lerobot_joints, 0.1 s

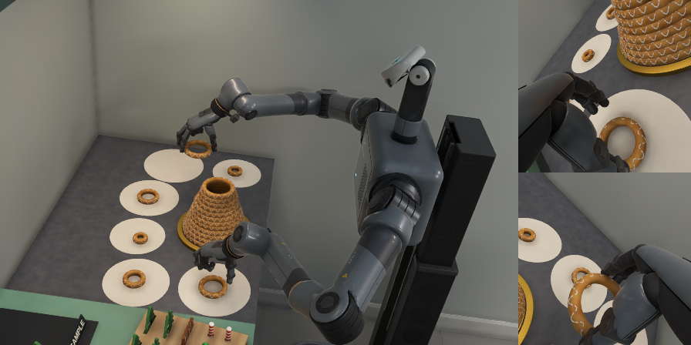R joints 31 64 -27 115 52 -71 35, 607 -261 209, 0 0 -100, 98 17 0, 84, tips 16 -3 124, 28 97 126, 6 98 125, -13 42 57. L joints 32 68 -64 128 28 -50 50, 483 127 61, 0 1 -100, -86 50 1, 77, tips 17 0 123, 28 -93 125, 6 -93 124, -13 -40 66. Torso joints 670. Base. Camera 385 1317 1233, 1 -82 -57, -99 -9 11
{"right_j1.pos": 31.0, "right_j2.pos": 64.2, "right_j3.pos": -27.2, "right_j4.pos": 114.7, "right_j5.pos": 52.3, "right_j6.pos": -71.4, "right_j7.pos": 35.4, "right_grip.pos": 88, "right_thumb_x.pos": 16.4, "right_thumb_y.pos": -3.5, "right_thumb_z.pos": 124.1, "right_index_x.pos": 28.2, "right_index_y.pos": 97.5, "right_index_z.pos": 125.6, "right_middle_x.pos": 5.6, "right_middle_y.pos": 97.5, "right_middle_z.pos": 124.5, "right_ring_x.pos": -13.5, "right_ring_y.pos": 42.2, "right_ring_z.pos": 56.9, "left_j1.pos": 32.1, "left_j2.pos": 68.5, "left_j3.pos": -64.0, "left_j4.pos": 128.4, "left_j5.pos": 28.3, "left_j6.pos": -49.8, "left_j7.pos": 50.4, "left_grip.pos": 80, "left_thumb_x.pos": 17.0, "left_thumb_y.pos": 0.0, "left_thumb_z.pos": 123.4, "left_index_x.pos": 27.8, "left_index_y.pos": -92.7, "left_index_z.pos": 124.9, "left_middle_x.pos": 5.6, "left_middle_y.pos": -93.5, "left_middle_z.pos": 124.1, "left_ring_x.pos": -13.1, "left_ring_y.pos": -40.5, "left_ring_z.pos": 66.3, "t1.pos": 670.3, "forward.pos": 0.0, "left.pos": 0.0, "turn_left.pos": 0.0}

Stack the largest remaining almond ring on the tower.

{"right_j1.pos": 32.2, "right_j2.pos": 62.9, "right_j3.pos": -28.5, "right_j4.pos": 121.6, "right_j5.pos": 50.1, "right_j6.pos": -76.6, "right_j7.pos": 41.9, "right_grip.pos": 73, "right_thumb_x.pos": 17.5, "right_thumb_y.pos": 9.5, "right_thumb_z.pos": 126.1, "right_index_x.pos": 28.3, "right_index_y.pos": 92.2, "right_index_z.pos": 126.7, "right_middle_x.pos": 5.6, "right_middle_y.pos": 89.7, "right_middle_z.pos": 124.6, "right_ring_x.pos": -13.3, "right_ring_y.pos": 41.4, "right_ring_z.pos": 57.3, "left_j1.pos": 30.2, "left_j2.pos": 67.6, "left_j3.pos": -64.5, "left_j4.pos": 126.4, "left_j5.pos": 26.0, "left_j6.pos": -48.2, "left_j7.pos": 50.6, "left_grip.pos": 79, "left_thumb_x.pos": 17.3, "left_thumb_y.pos": -0.6, "left_thumb_z.pos": 123.3, "left_index_x.pos": 27.6, "left_index_y.pos": -93.1, "left_index_z.pos": 124.1, "left_middle_x.pos": 5.6, "left_middle_y.pos": -93.7, "left_middle_z.pos": 124.1, "left_ring_x.pos": -13.3, "left_ring_y.pos": -40.5, "left_ring_z.pos": 66.1, "t1.pos": 670.3, "forward.pos": 0.0, "left.pos": 0.0, "turn_left.pos": 0.0}
